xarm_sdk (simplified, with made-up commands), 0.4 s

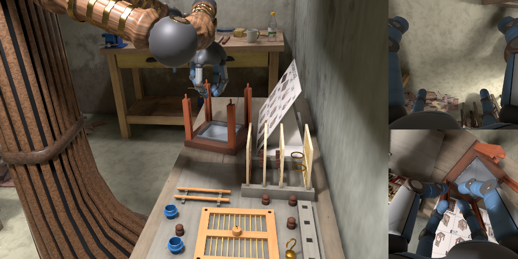R 529 25 262, 1 0 -100, 46 89 1, 34, tips 0 -27 178, 27 0 179, 0 27 179, -27 0 179. L 366 938 106, 0 0 -100, 67 -74 0, 195, tips 0 110 179, 110 0 179, 0 -110 179, -110 0 179. Camera 584 -1123 673, -9 89 -44, 100 7 -7
right.set_servo_cartesian([529.4, 25.3, 261.7, 179.7, 0.2, 152.4])
right.set_gripper_position(148)
right.move_thumb(0.0, -26.8, 178.5)
right.move_index(26.6, -0.2, 179.0)
right.move_middle(0.1, 26.8, 178.9)
right.move_ring(-26.9, 0.1, 178.8)
left.set_servo_cartesian([366.4, 938.0, 105.7, -179.9, 0.0, 42.1])
left.set_gripper_position(850)
left.move_thumb(0.0, 109.7, 178.9)
left.move_index(109.8, 0.0, 178.8)
left.move_middle(0.0, -109.8, 178.8)
left.move_ring(-109.8, 0.0, 178.8)

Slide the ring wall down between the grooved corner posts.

right.set_servo_cartesian([612.2, -33.4, 260.5, 179.7, 0.2, 145.5])
right.set_gripper_position(149)
right.move_thumb(0.0, -26.6, 178.5)
right.move_index(26.3, -0.4, 179.0)
right.move_middle(0.3, 26.3, 178.3)
right.move_ring(-27.2, 0.1, 178.6)
left.set_servo_cartesian([365.9, 938.8, 105.0, -179.9, 0.0, 42.1])
